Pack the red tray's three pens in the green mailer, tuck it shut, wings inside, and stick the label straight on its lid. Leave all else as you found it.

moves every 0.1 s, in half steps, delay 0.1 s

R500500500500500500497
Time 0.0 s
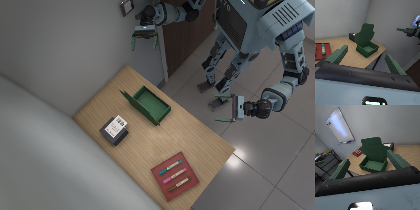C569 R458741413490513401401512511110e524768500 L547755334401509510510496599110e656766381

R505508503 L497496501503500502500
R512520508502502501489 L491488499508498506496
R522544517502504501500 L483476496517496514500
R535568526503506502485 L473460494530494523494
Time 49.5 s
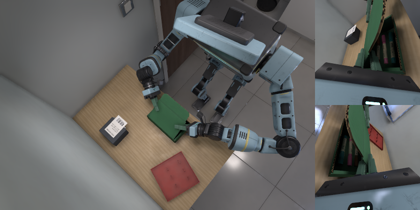C569 R474784342531543415462424448006e479800451 L497783320412538526547577544017e621757287

L502500499
L512496497
L526488492
L548478485e547462495
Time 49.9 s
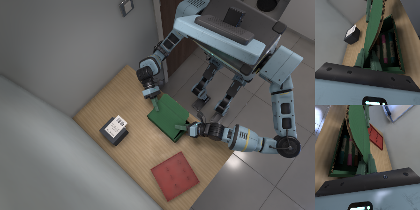C569 R474784342531543415462424448006e479800451 L499782320412539527547576544017e624756287

L561466483503500498494
L561444487513492491500
L548428499526486482494
L513420515534480475500
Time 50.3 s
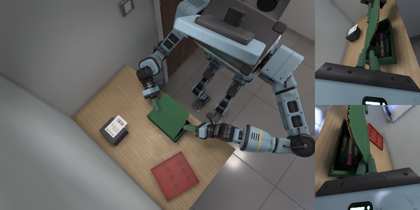C569 R474784342531543415462424448006e479800451 L510775317412541526548573548011e634748286

L475424531537476470495
L443434548539474469500e394476480
L424448559539472469500e371478484
L417470566537472470500e356484498
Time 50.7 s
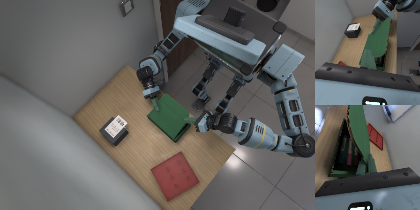C569 R474784342531543415462424448006e479800451 L505757325419553524550542576000e616741283

L419492572537470470500e360490511
L437520574534470472500
L459540571531472474500
L487548555519480482500
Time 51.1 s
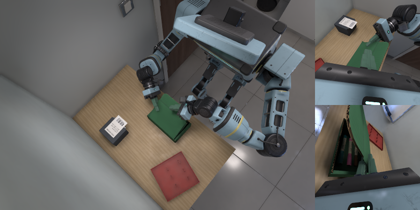C569 R474784342531543415462424448006e479800451 L490758341427564523537508593000e590741286

L505546540509488492500
L512540533506490498500
L511536531504488499500
L506536530503486498500
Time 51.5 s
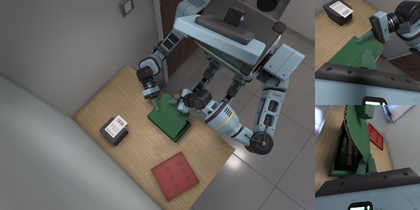C569 R475784342532543416462424447007e479800451 L490767349428566521527499596000e587748289

L501538530503484498500
L496540527506480498500e476530518
L496540522506480498500
L496542508505478497500
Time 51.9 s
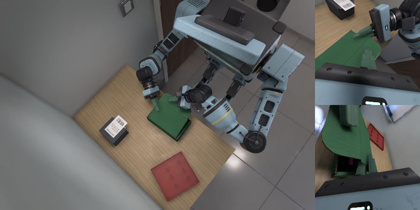C569 R474785343531543416463424447008e479800452 L490773354426566514515496599000e583752292

R499494498501502497500 L495544503508480497500
L495544496508480497500
L496544491505480497500
R502496499499500498500 L495542486503482498500
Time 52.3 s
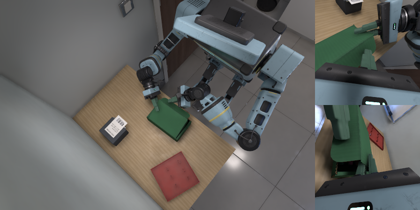C569 R474784342531543415463423447007e479800451 L489780354425566503497491600000e580761296

R503498501496500501500 L494540485503486498500
R502500503495500503500 L489534481502490496500
R504504507492500506500 L484526477
R507510507485498510500 L488520482
